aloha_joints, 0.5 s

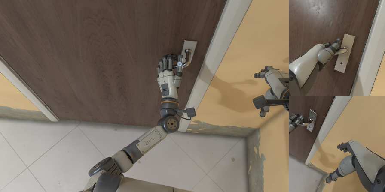R joints 51 71 -38 126 -117 79 -134, 432 -230 1104, 3 6 -100, 100 4 3, 96, tips 15 -12 123, 21 106 124, 4 106 125, -13 107 122, -28 104 102. L joints 23 5 -52 68 -88 -47 162, 579 -18 967, 83 -49 -28, -56 -61 -57, 0, tips 64 -96 80, 23 -80 105, 4 -84 111, -13 -78 105, -32 -70 91. Torso joints 661. Camera 90 76 1886, 37 3 -93, 8 -100 0
[0.405, 0.096, -0.913, 1.187, -1.530, -0.815, 2.833, 0.00, 0.064, -0.096, 0.080, 0.023, -0.080, 0.105, 0.004, -0.084, 0.111, -0.013, -0.078, 0.105, -0.032, -0.070, 0.091, 0.889, 1.244, -0.662, 2.205, -2.038, 1.375, -2.334, 1.00, 0.015, -0.012, 0.123, 0.021, 0.106, 0.124, 0.004, 0.106, 0.125, -0.013, 0.107, 0.122, -0.028, 0.104, 0.102, 0.661]

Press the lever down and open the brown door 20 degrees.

[0.372, 0.108, -0.925, 1.226, -1.539, -0.829, 2.845, 0.00, 0.064, -0.096, 0.079, 0.023, -0.081, 0.106, 0.004, -0.084, 0.111, -0.013, -0.078, 0.105, -0.032, -0.066, 0.091, 0.889, 1.246, -0.661, 2.203, -2.036, 1.373, -2.336, 1.00, 0.015, -0.012, 0.123, 0.021, 0.106, 0.124, 0.004, 0.106, 0.125, -0.013, 0.107, 0.122, -0.028, 0.104, 0.102, 0.661]
